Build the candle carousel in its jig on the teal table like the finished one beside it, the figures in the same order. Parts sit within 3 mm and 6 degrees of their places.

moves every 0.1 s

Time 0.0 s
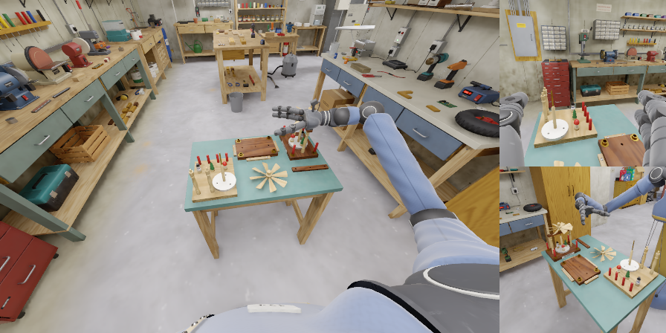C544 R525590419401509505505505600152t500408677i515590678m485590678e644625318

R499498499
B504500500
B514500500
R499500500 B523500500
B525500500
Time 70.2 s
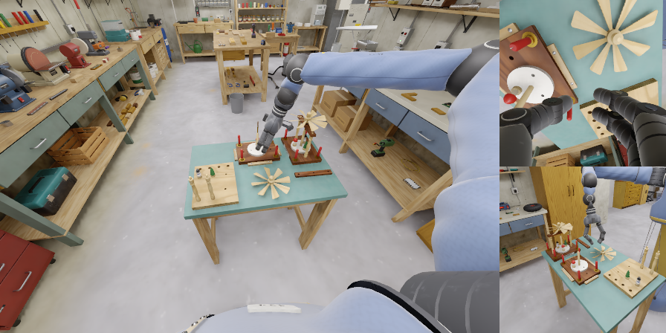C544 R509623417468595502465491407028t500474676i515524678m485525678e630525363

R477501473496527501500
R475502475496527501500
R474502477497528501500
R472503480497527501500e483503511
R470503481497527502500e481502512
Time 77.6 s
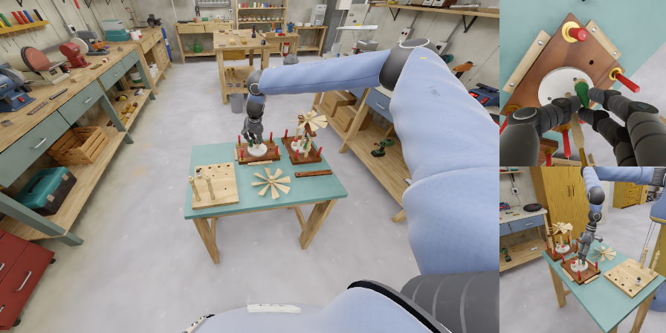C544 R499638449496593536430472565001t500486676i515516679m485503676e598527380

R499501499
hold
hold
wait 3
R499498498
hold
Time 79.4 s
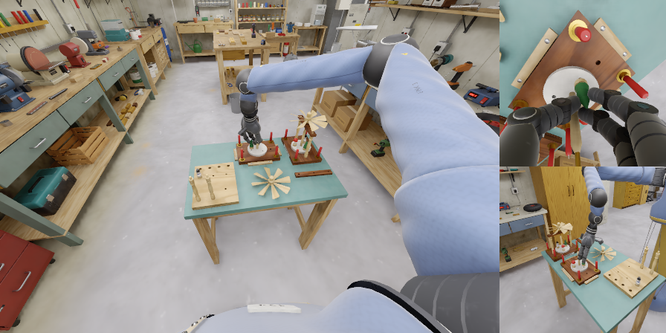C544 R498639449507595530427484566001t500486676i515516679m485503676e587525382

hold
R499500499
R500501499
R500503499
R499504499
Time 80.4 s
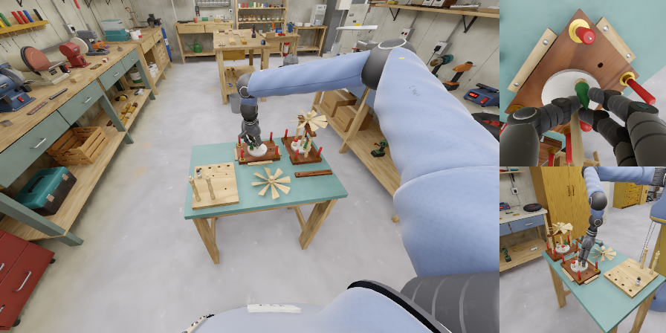C544 R499643449507595531427483566001t500486676i515516679m485503676e587528383

hold
hold
hold
Ri500490496m500499500
Rt500503499i500495499
Rt500499500i500501500m500501500
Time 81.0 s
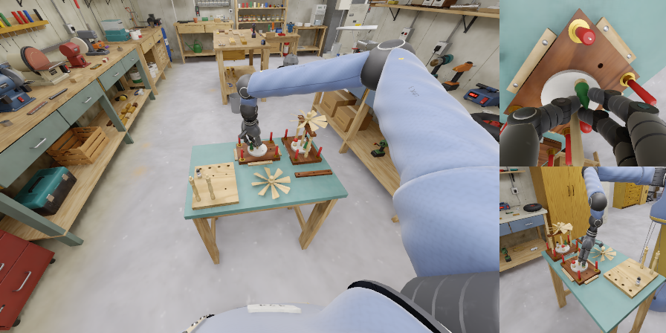C544 R499643449507595531427483566001t500486676i515517678m485503676e587528383

Rt500498500i500502500m500503500
Rt500497500i500503499m500504500
Rt500496500i500503500m500505501
Rt500496500i500503500m500504500
Ri500501500m500508501
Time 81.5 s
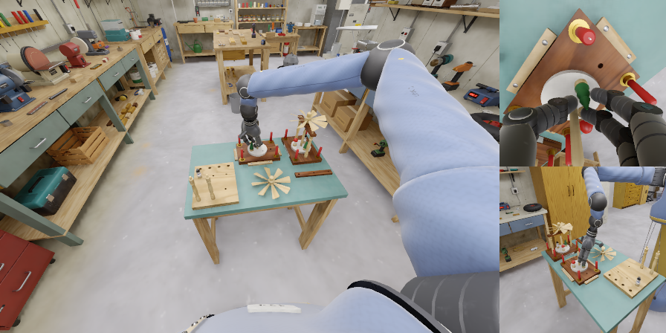C544 R499643449507595531427483566011t500481677i515520678m485508676e587528383

Ri500499500m500509501
Ri500498500m500508502
Rt500499500i500499500m500507502
R499487499t500492500i500507500m500511501
R499471498e499478497
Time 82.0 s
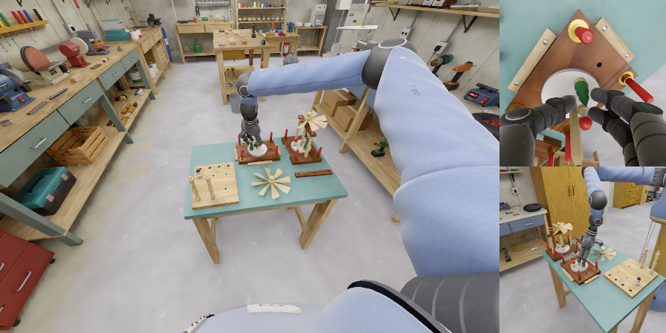C544 R498640449506595531427483566023t500476677i515522678m485521678e587527382

R489468491500496499500e493465496
R476475481500489498500m500504500e484472499
R466484473499483497500e483484501
R463489471499479497500m500501500e483491502
R463492471499477496500e483493502
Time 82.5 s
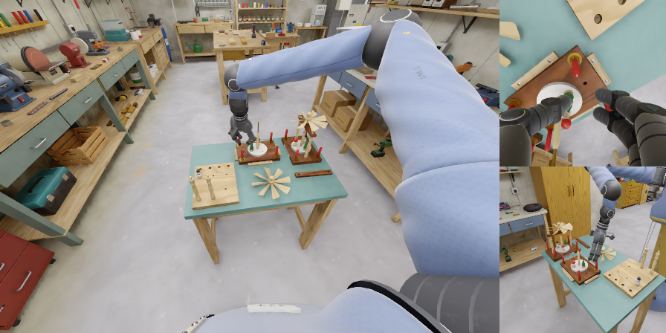C544 R484631438502595532411487544032t500472677i515527678m485527678e581514382

R464492472499476496500e484492501
R465493473499475496500
R466494473500474496500
R467495473501473496500
R467496474501473497500e486495501
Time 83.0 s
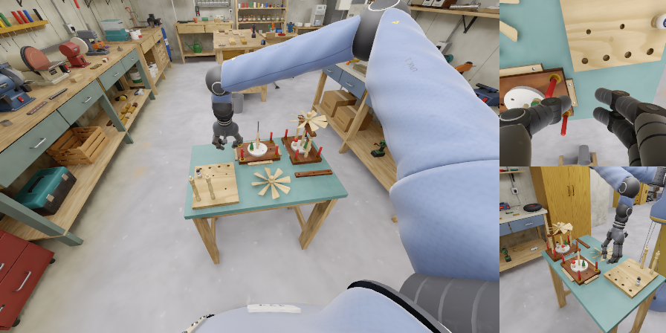C544 R466628423494595532400495497032t500472677i515527678m485527678e572509382

R467497474501474497500e487501502
R467498474501474497500e487506503
R466501473502474497500
R466501473502474497500
R465504472502475497500
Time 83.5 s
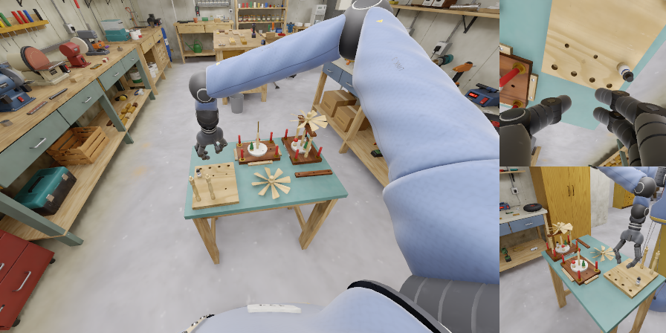C544 R448628410485594530413502451032t500472677i515527678m485527678e562509383

R464507472503476498500e479505503
R467513474503479499500e479507503
R471518477502482499500
R481520484501487499500
R490518491501491500500
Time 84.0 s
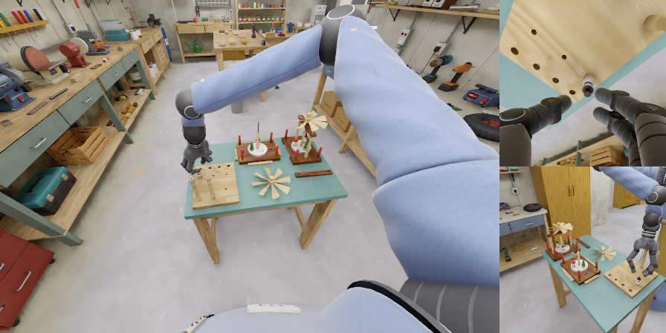C544 R434637399478594528434507425032t500472677i515527678m485527678e551512385

R496511496
hold
hold
R499510498
R500521498501499500500t500503500i500497500m500497500e498515503
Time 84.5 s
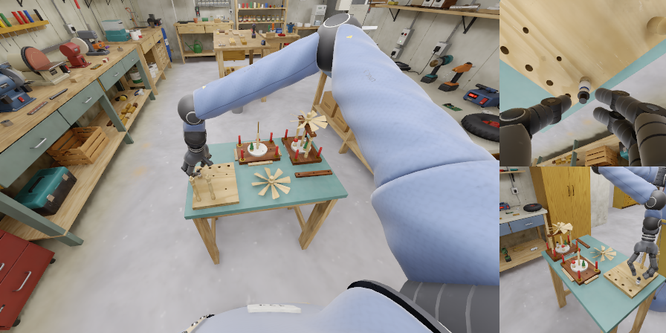C544 R433643398477593528435507424032t500472677i515527678m485527678e550516386

R500523498t500503499i500497499m500498499e498515503
R499516499t500503500i500497500m500497500
R499509498m500499500
R500503498t500504499i500497499m500497499
Rt500501500i500499500m500500501
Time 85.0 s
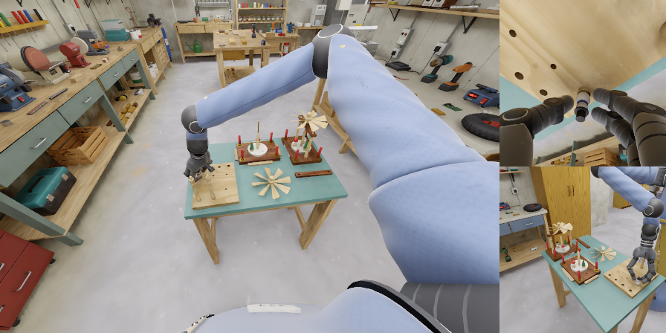C544 R433649398477593528436507424024t500477676i515523678m485523677e549521386

Rt500503499i500497499m500497499
R499499499t500501501i500498501m500499501
Rt500503500i500496500m500491500
Rt500503501i500496501m500496501
Rt500504500i500495500m500495500
Rt500499500i500495500m500500499
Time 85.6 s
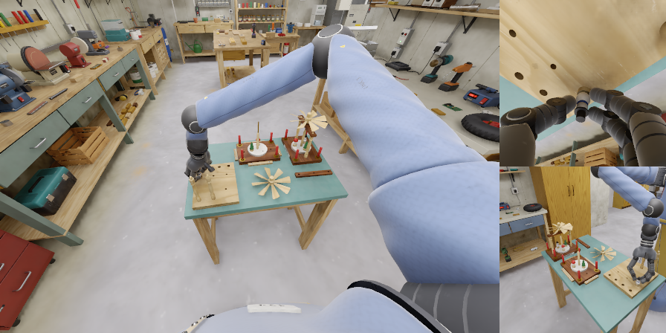C544 R433649398477593528436507424016t500480677i515518678m485519679e549521386

Rt500501499i500499499m500497499
Rt500504498i500498499m500495498
Rt500509497i500497498m500493498
Rt500509497i500496498m500493498
hold
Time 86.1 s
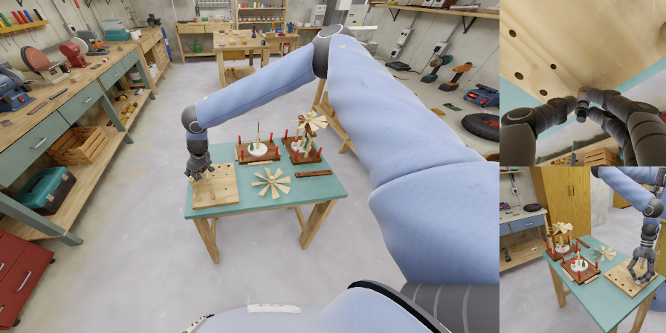C544 R433649398477593528436507424012t500482676i515514676m485518678e549521386

Rm500492498
Rt500506498m500491497
Ri500499500
R499498499
R499491499
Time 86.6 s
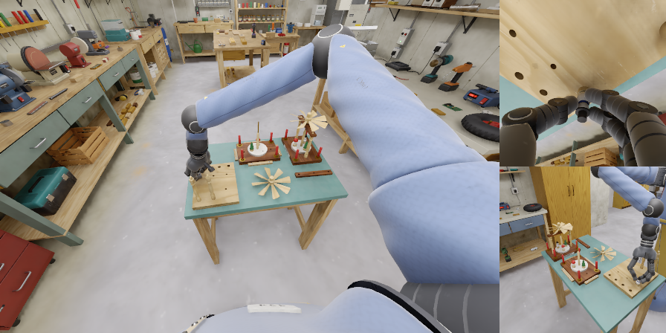C544 R433649398477593528436507424011t500482676i515512676m485519678e549521386

R502483499
R517478498500501500500
R534478498500502500500e535485496
R549482500500503500500e547485494
R556486504499503500500e555492493
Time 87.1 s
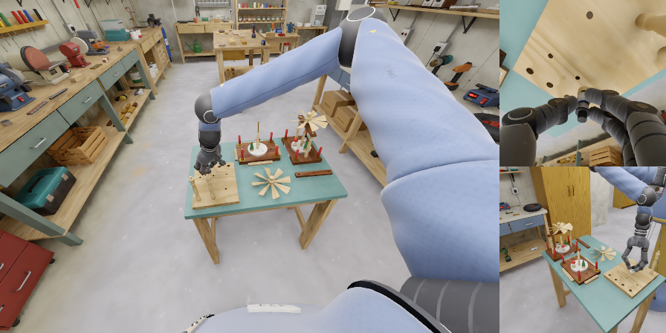C544 R450639398478593529433507426010t500482676i515511676m485519678e563513385

R558490509499504500500e558496491
R557493513500504499500e556498489
R556495518500505499500e555500487
R554495522499505499500e553502486
R552496527499505499500e550502485
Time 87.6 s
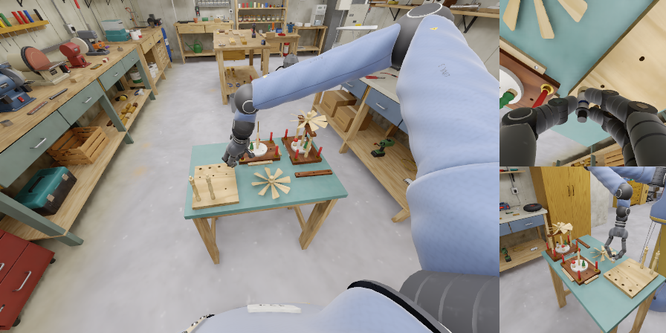C544 R480636408480593530428506431010t500482676i515511676m485519678e593512378

R551498531500505499500e545505485
R549499535500505499500e542507485
R545499538500505499500e534507487
R541500541500505500500e527507489
R537501543501504500500e521507491
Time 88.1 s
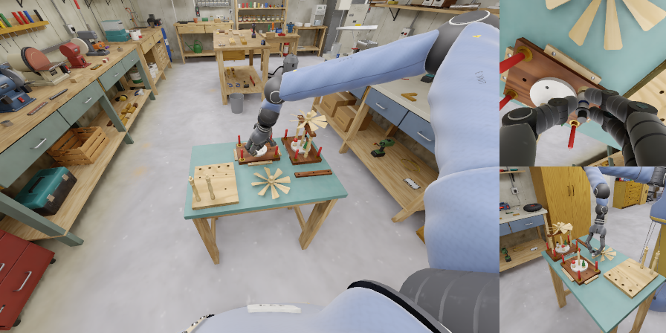C544 R502636427483594531422506437010t500482676i515511676m485519678e613514371

R531502541501503499500
R525501538501503499500
R515502528m500490496
R509503519
R503503508
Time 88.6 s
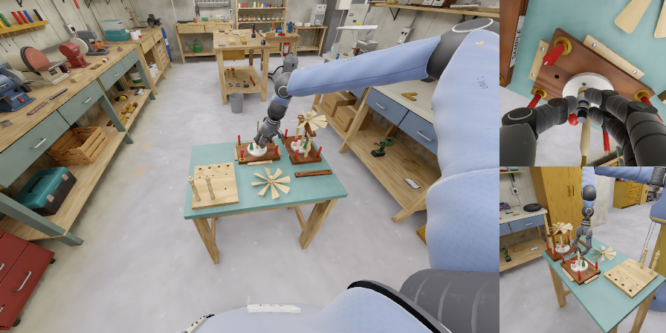C544 R515638445484594532420507440010t500482676i515511676m485518678e616517369

R500503501
R499502499
hold
R499499499
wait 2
R499499499
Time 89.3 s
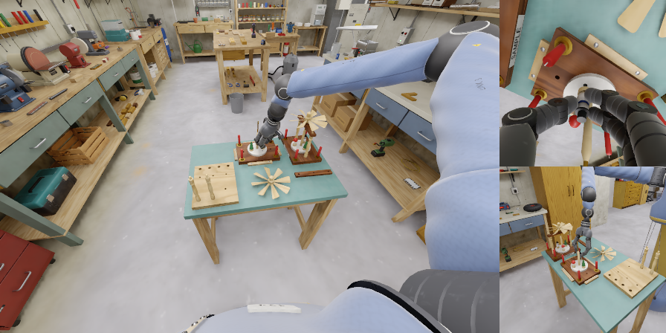C544 R515639445484593532420507440010t500482676i515511676m485518678e616518370

R499501499
R499503500
R499504500
R499504500e498503502
R499504499e498503502
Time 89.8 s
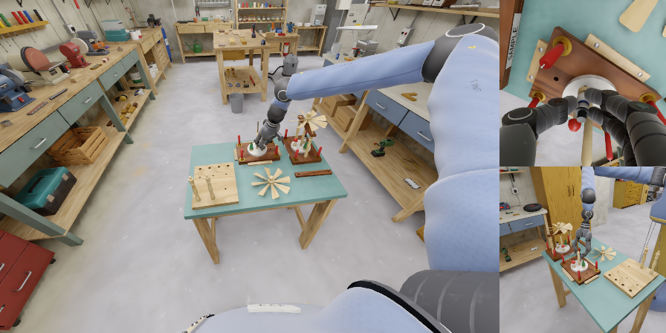C544 R514642446484593532420507440010t500482676i515511676m485518678e616519370

R499504498e500504501
R500504498501500501500
R501503498501500502500
R500503498
R499503499
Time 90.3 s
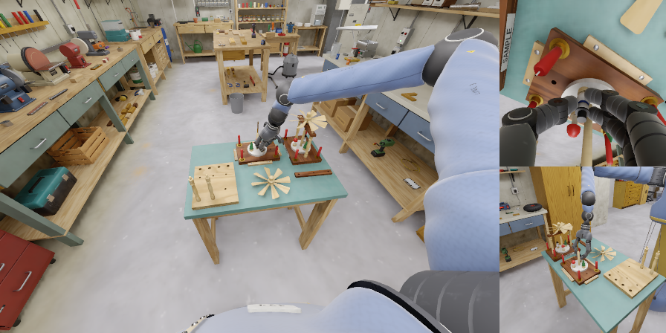C544 R515645446483593533420506440010t500482676i515511676m485518678e617521370

hold
hold
hold
hold
hold
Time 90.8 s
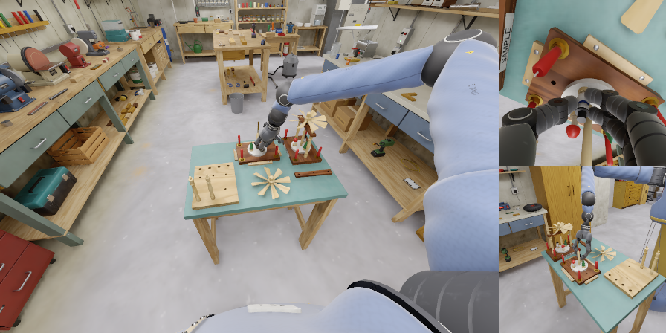C544 R515645446483593533420506440010t500482676i515511676m485518678e617521370

R500499499
R500500499
hold
R499498499
hold
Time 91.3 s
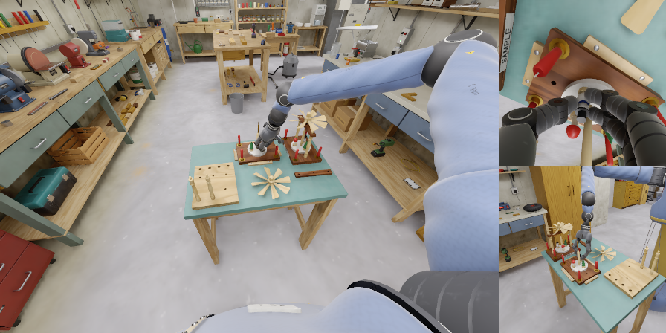C544 R515645446483593533420506440010t500482676i515511676m485518678e617522370

hold
R500499499
hold
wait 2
Rt500503499m500495499
Rt500499500m500501500
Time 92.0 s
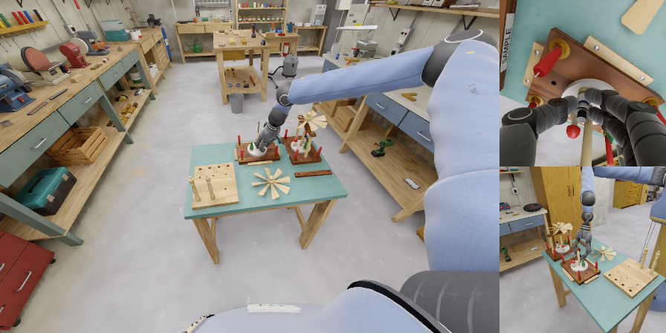C544 R515645446483593533420506440010t500482676i515511676m485518678e617522370

Rt500498500i500502500m500502500
Rt500497500i500503500m500503500
Rt500496500i500505500m500504500
Rt500495500i500508501m500504500
Ri500508502
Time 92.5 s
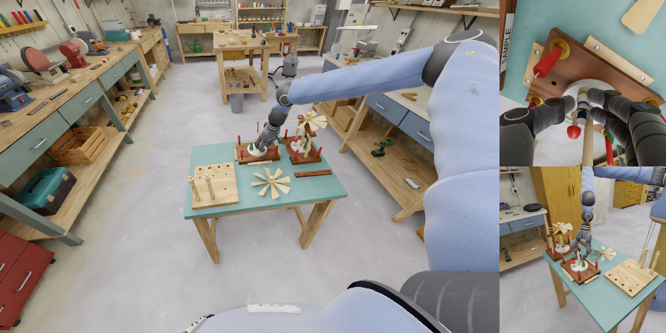C544 R515646446483593533420506440020t500477676i515516676m485523678e617522370

Rt500499501m500501500
R499489499t500497501i500507502m500503500
R500474498t500499501i500504501m500501500
R495462493500501500500t500497500i500504501m500502500
R487457484499503501500i500502500e498479496
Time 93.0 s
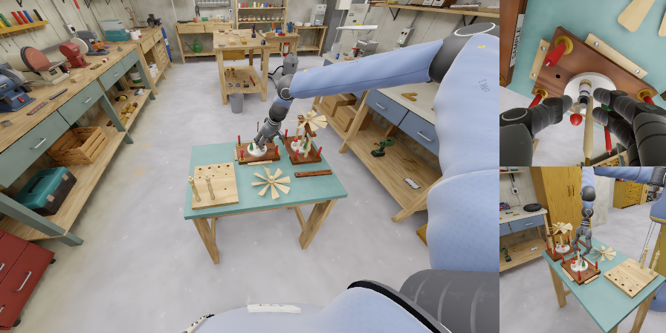C544 R515637445483593533420506441029t500474677i515524678m485525678e619518368

R476458472497505502500e493477498
R469463462496506502500
R463469456495507502500
R461475454494507503500
R461478453494508504500e480489506
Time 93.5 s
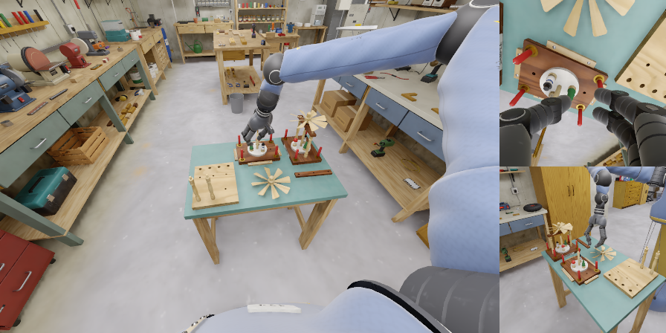C544 R499619425482594529413498450031t500472677i515526678m485526678e613507369

R460481451494508504500e479487506
R460483451494508504500e478490507
R459485451494509505500e476494508
R459487451495509505500e476494508
R459489450495508505500e474494508
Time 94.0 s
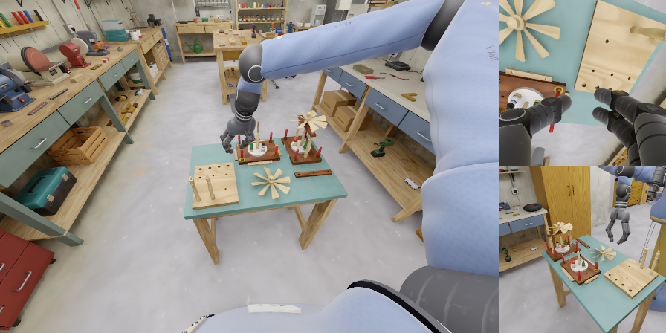C544 R478611400478595523407487466031t500472677i515526678m485526678e600501372

R460491450495507505500e472495508
R459493449496507505500
R461497452496506504500
R464501456497505503500
R472505467498503502500e472501507
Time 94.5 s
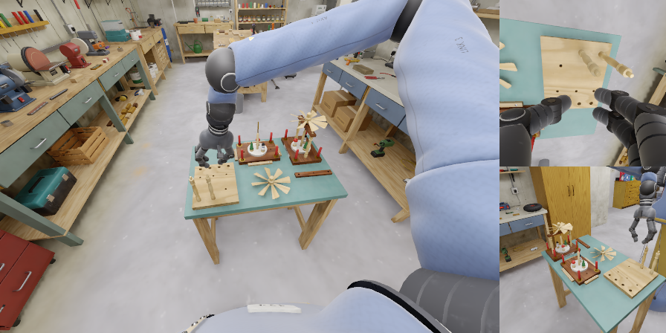C544 R458609374474594520405478479031t500472677i515526678m485526678e581498377

R482509477498502502500
R492507488
R497503496
R499500499
hold
